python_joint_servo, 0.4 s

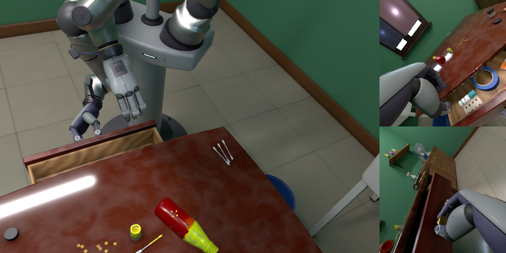R joints -25 93 112 5 -96 89, 510 82 36, 51 86 1, 81 -48 -34, 13, tips 17 33 137, 23 63 137, 5 63 136, -13 61 134. L joints -20 41 103 107 -67 -64, 475 186 205, -7 19 -98, -62 -77 -10, 35, tips 17 -26 137, 25 -77 138, 6 -77 138, -14 -78 134. Camera 1005 516 853, -65 -17 -74, -39 91 13
right.servo_j([-0.428, 1.620, 1.963, 0.092, -1.680, 1.560])
right.gripper.move(0.013)
right.move_thumb(0.017, 0.033, 0.137)
right.move_index(0.023, 0.063, 0.137)
right.move_middle(0.005, 0.063, 0.136)
right.move_ring(-0.013, 0.061, 0.134)
left.servo_j([-0.356, 0.719, 1.799, 1.863, -1.176, -1.117])
left.gripper.move(0.035)
left.move_thumb(0.017, -0.026, 0.137)
left.move_index(0.025, -0.077, 0.138)
left.move_middle(0.006, -0.077, 0.138)
left.move_ring(-0.014, -0.078, 0.134)

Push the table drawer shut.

right.servo_j([-0.612, 1.682, 1.504, 0.392, -1.313, 1.521])
right.gripper.move(0.000)
right.move_thumb(0.017, 0.060, 0.127)
right.move_index(0.023, 0.053, 0.133)
right.move_middle(0.005, 0.060, 0.135)
right.move_ring(-0.013, 0.062, 0.134)
left.servo_j([-0.303, 0.619, 1.817, 1.861, -1.169, -1.214])
left.move_thumb(0.016, -0.025, 0.137)
left.move_index(0.024, -0.076, 0.138)
left.move_middle(0.005, -0.077, 0.138)
